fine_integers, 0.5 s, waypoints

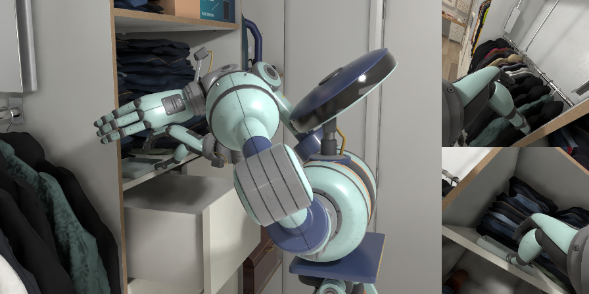R 461 97 40, 82 6 -57, 57 2 82, 36, tips 15 21 125, 21 73 125, 4 72 126, -13 73 122. L 387 345 161, 89 -18 -41, -19 -98 1, 96, tips 15 12 123, 21 -106 124, 4 -106 125, -13 -107 122. Camera -152 1202 291, 36 -92 -18, -93 -36 -1
46122,9714,3978,16025,16968,9076,3647,1524,2112,12456,2098,7277,12513,428,7243,12556,-1290,7279,12189,38698,34519,16075,25345,-2350,16325,9600,1504,1195,12310,2111,-10563,12425,395,-10616,12531,-1256,-10692,12153

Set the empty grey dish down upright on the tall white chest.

42309,4677,10126,15609,18592,9056,6866,1512,427,12460,2103,8902,12518,424,8977,12563,-1293,8966,12195,38606,34485,16108,25331,-2346,16345,9600,1503,1195,12310,2111,-10563,12425,395,-10616,12531,-1256,-10692,12153
